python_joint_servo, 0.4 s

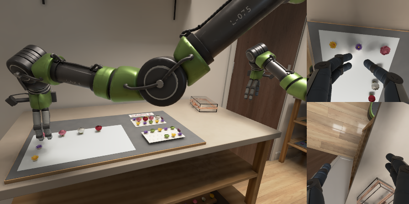R joints -5 16 106 -38 -103 -125, 559 -246 124, -1 0 -100, -42 91 0, 123, tips 0 -71 145, 12 70 146, -12 70 146. L joints 58 38 61 33 -76 123, 472 739 67, 0 0 -100, 100 5 0, 25, tips 0 22 146, 12 -21 147, -12 -21 147. Torso joints 627. Base. Camera -140 607 337, 90 -35 -28, -35 -94 4
right.servo_j([-0.082, 0.277, 1.854, -0.665, -1.795, -2.189])
right.gripper.move(0.123)
right.move_thumb(0.000, -0.071, 0.145)
right.move_index(0.012, 0.070, 0.146)
right.move_middle(-0.012, 0.070, 0.146)
left.servo_j([1.015, 0.664, 1.064, 0.578, -1.331, 2.149])
left.gripper.move(0.025)
left.move_thumb(0.000, 0.022, 0.146)
left.move_index(0.012, -0.021, 0.147)
left.move_middle(-0.012, -0.021, 0.147)
torso.move(0.627)
base.move(0.000, 0.000, 0.000)

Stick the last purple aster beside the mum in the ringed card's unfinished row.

right.gripper.move(0.124)
right.move_index(0.012, 0.070, 0.147)
right.move_middle(-0.012, 0.070, 0.147)
left.servo_j([1.016, 0.674, 1.048, 0.579, -1.320, 2.140])
